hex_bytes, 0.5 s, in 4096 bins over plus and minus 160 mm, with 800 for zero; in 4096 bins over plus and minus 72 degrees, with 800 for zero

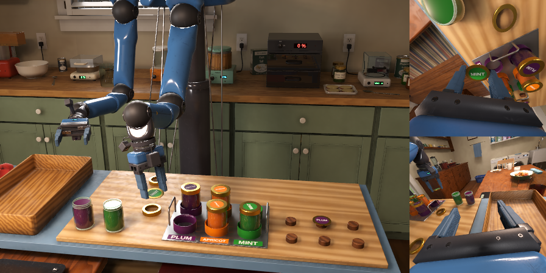R -476 548 1418, 11 17 -98, -99 0 -11, 86. L -155 582 1104, 16 97 -16, 76 -2 65, 52. Base. Camera 731, -1 36 93, 100 2 0

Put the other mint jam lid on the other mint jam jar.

80080080080080080015DBDD4A773B7587A15748C9800800800
